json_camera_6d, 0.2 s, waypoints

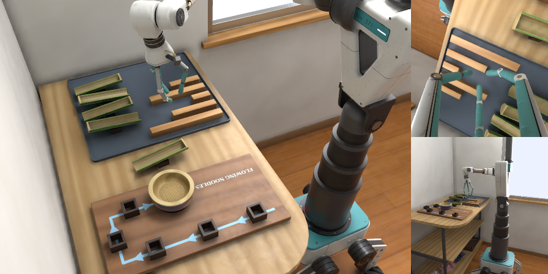R -108 -140 1317, 17 64 75, -94 33 -6, 39, tips 0 -26 200, 22 13 199, -22 13 200. Base. Camera 1726, 0 -70 -71
{"arm": {"position": [-0.108, -0.140, 1.317], "rotation": [0.288, 0.690, -0.663, -0.942, 0.331, -0.065], "gripper": 0.039, "thumb": [0.000, -0.026, 0.200], "index": [0.022, 0.013, 0.199], "middle": [-0.022, 0.013, 0.200]}, "base": [0.000, 0.000, 0.000]}

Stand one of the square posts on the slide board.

{"arm": {"position": [-0.108, -0.154, 1.345], "rotation": [0.075, 0.752, -0.655, -0.978, 0.182, 0.097], "gripper": 0.039, "thumb": [0.000, -0.026, 0.200], "index": [0.022, 0.013, 0.199], "middle": [-0.022, 0.013, 0.199]}, "base": [0.000, 0.000, 0.000]}
